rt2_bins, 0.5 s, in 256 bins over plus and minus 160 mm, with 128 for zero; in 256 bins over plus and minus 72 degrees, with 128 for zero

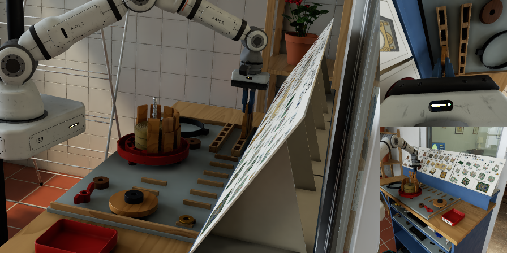R 636 397 130, 0 1 -100, -99 -15 0, 7. Base. Camera 1110 -1098 604, -39 86 -33, 90 43 6

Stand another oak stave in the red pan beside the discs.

0 86 82 201 128 128 128 255 128 128 128
